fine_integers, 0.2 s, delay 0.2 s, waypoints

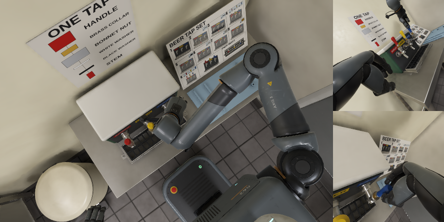R 458 -113 1063, 0 0 -100, 42 -91 0, 26, tips 16 25 124, 25 68 125, 6 68 124, -13 40 64. L 330 371 976, 37 -39 -84, -61 59 -54, 22, tips 17 -27 123, 25 -66 124, 6 -66 125, -14 -66 121. Base. Camera 316 44 2107, 15 -13 -98, -65 -76 0
45836,-11344,106257,30652,6824,42,2571,1616,2540,12352,2539,6758,12465,560,6763,12443,-1315,4014,6390,33020,37083,97627,-10965,26188,-7696,2200,1653,-2736,12316,2524,-6595,12448,560,-6576,12490,-1429,-6618,12103,0,0,0

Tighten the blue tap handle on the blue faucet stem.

45397,-14931,108991,30250,8432,57,5001,1651,1327,12352,2643,7998,12465,560,8002,12443,-1326,4046,6530,33018,37089,97592,-10962,26185,-7694,2293,1676,-2675,12290,2481,-6604,12445,560,-6560,12467,-1400,-6588,12100,-3,-7,3
